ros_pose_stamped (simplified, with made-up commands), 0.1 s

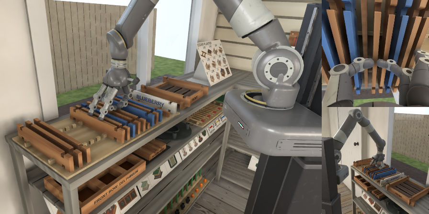R 533 -265 61, 4 6 -100, 64 77 7, 5, tips 0 -16 158, 30 109 169, 0 13 160, -30 108 169. Base. Camera 434 618 448, -9 -92 -39, -100 7 6
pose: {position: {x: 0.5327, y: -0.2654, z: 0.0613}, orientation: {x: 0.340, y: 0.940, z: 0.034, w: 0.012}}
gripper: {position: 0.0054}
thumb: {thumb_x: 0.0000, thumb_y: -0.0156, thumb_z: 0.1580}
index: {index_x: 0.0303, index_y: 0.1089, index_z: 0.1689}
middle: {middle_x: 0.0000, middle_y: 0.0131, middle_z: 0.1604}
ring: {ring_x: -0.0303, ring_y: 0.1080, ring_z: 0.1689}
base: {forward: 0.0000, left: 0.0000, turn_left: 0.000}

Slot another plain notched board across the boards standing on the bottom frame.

pose: {position: {x: 0.5317, y: -0.2662, z: 0.0666}, orientation: {x: 0.341, y: 0.940, z: 0.028, w: 0.009}}
gripper: {position: 0.0000}
thumb: {thumb_x: 0.0000, thumb_y: -0.0098, thumb_z: 0.1550}
index: {index_x: 0.0303, index_y: 0.1017, index_z: 0.1733}
middle: {middle_x: 0.0000, middle_y: 0.0038, middle_z: 0.1547}
ring: {ring_x: -0.0303, ring_y: 0.1009, ring_z: 0.1733}
